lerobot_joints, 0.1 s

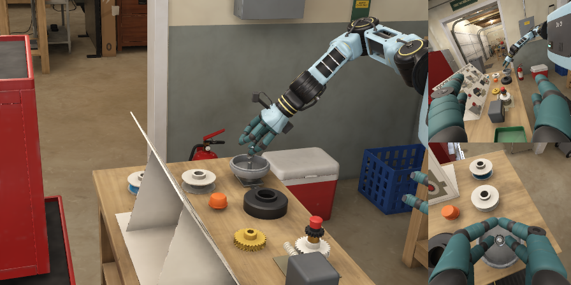R joints 55 95 -75 134 -142 55 -17, 466 -369 110, 63 -14 -77, -22 -98 0, 0, tips 19 -9 128, 19 5 127, -19 16 130, -19 -16 130. L joints 48 116 -67 114 10 78 143, 349 306 319, 20 -98 -7, -95 -17 -27, 112, tips 19 66 131, 19 -66 131, -19 -66 131, -19 66 131. Torso joints 760. Base. Camera 876 970 718, -21 -89 -40, -98 21 5
{"right_j1.pos": 55.0, "right_j2.pos": 94.8, "right_j3.pos": -75.0, "right_j4.pos": 134.4, "right_j5.pos": -142.3, "right_j6.pos": 54.8, "right_j7.pos": -17.2, "right_grip.pos": 0, "right_thumb_x.pos": 18.6, "right_thumb_y.pos": -9.5, "right_thumb_z.pos": 128.3, "right_index_x.pos": 18.6, "right_index_y.pos": 5.3, "right_index_z.pos": 126.9, "right_middle_x.pos": -18.6, "right_middle_y.pos": 15.7, "right_middle_z.pos": 130.3, "right_ring_x.pos": -18.6, "right_ring_y.pos": -15.6, "right_ring_z.pos": 130.3, "left_j1.pos": 48.5, "left_j2.pos": 116.1, "left_j3.pos": -67.4, "left_j4.pos": 114.4, "left_j5.pos": 10.3, "left_j6.pos": 77.9, "left_j7.pos": 142.9, "left_grip.pos": 100, "left_thumb_x.pos": 18.6, "left_thumb_y.pos": 66.1, "left_thumb_z.pos": 131.0, "left_index_x.pos": 18.6, "left_index_y.pos": -66.1, "left_index_z.pos": 131.0, "left_middle_x.pos": -18.6, "left_middle_y.pos": -66.1, "left_middle_z.pos": 131.0, "left_ring_x.pos": -18.6, "left_ring_y.pos": 66.2, "left_ring_z.pos": 131.0, "t1.pos": 759.6, "forward.pos": 0.0, "left.pos": 0.0, "turn_left.pos": 0.0}

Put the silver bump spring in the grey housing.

{"right_j1.pos": 53.5, "right_j2.pos": 93.6, "right_j3.pos": -76.2, "right_j4.pos": 133.1, "right_j5.pos": -145.4, "right_j6.pos": 53.6, "right_j7.pos": -15.5, "right_grip.pos": 0, "right_thumb_x.pos": 18.6, "right_thumb_y.pos": -8.9, "right_thumb_z.pos": 127.8, "right_index_x.pos": 18.6, "right_index_y.pos": 4.0, "right_index_z.pos": 126.1, "right_middle_x.pos": -18.6, "right_middle_y.pos": 4.1, "right_middle_z.pos": 125.9, "right_ring_x.pos": -18.6, "right_ring_y.pos": -4.1, "right_ring_z.pos": 125.9, "left_j1.pos": 48.5, "left_j2.pos": 116.1, "left_j3.pos": -67.4, "left_j4.pos": 114.4, "left_j5.pos": 10.3, "left_j6.pos": 77.9, "left_j7.pos": 142.9, "left_grip.pos": 100, "left_thumb_x.pos": 18.6, "left_thumb_y.pos": 66.1, "left_thumb_z.pos": 131.0, "left_index_x.pos": 18.6, "left_index_y.pos": -66.2, "left_index_z.pos": 131.0, "left_middle_x.pos": -18.6, "left_middle_y.pos": -66.2, "left_middle_z.pos": 131.0, "left_ring_x.pos": -18.6, "left_ring_y.pos": 66.2, "left_ring_z.pos": 131.0, "t1.pos": 759.6, "forward.pos": -0.2, "left.pos": -0.2, "turn_left.pos": 0.0}
